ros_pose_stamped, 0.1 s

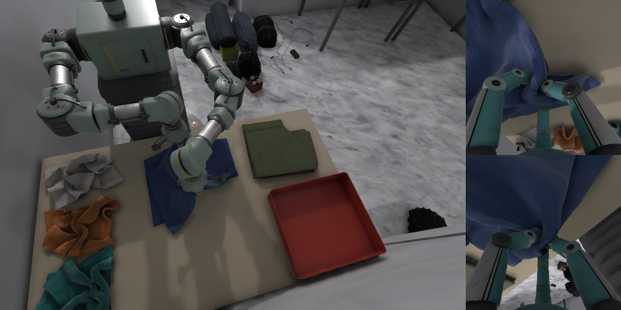R 434 105 110, 1 0 -100, -99 -15 -1, 12, tips 0 -10 145, -7 5 144, -21 11 143. L 617 133 110, -2 0 -100, 98 18 -2, 12, tips 0 -4 143, 16 -12 145, -16 -9 142. Base. Camera 886 153 897, -41 16 -90, 27 96 5
right_pose: {position: {x: 0.4342, y: 0.1046, z: 0.1102}, orientation: {x: -0.759, y: 0.651, z: -0.003, w: 0.002}}
right_gripper: {position: 0.0120}
right_thumb: {thumb_x: 0.0000, thumb_y: -0.0100, thumb_z: 0.1448}
right_index: {index_x: -0.0069, index_y: 0.0047, index_z: 0.1435}
right_middle: {middle_x: -0.0208, middle_y: 0.0114, middle_z: 0.1427}
left_pose: {position: {x: 0.6172, y: 0.1333, z: 0.1104}, orientation: {x: -0.639, y: -0.769, z: 0.007, w: 0.007}}
left_gripper: {position: 0.0123}
left_thumb: {thumb_x: 0.0000, thumb_y: -0.0041, thumb_z: 0.1431}
left_index: {index_x: 0.0159, index_y: -0.0122, index_z: 0.1453}
left_middle: {middle_x: -0.0158, middle_y: -0.0091, middle_z: 0.1415}
base: {forward: 0.0000, left: 0.0000, turn_left: 0.000}

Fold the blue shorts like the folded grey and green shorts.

right_pose: {position: {x: 0.4339, y: 0.1042, z: 0.1365}, orientation: {x: -0.759, y: 0.651, z: -0.003, w: 0.000}}
right_gripper: {position: 0.0165}
right_thumb: {thumb_x: 0.0000, thumb_y: 0.0130, thumb_z: 0.1302}
right_index: {index_x: -0.0296, index_y: -0.0169, index_z: 0.1173}
right_middle: {middle_x: -0.0007, middle_y: 0.0004, middle_z: 0.1317}
left_pose: {position: {x: 0.6177, y: 0.1331, z: 0.1362}, orientation: {x: -0.640, y: -0.769, z: 0.004, w: 0.003}}
left_gripper: {position: 0.0128}
left_thumb: {thumb_x: 0.0000, thumb_y: -0.0238, thumb_z: 0.1280}
left_index: {index_x: -0.0140, index_y: 0.0080, index_z: 0.1233}
left_middle: {middle_x: 0.0032, middle_y: 0.0019, middle_z: 0.1305}
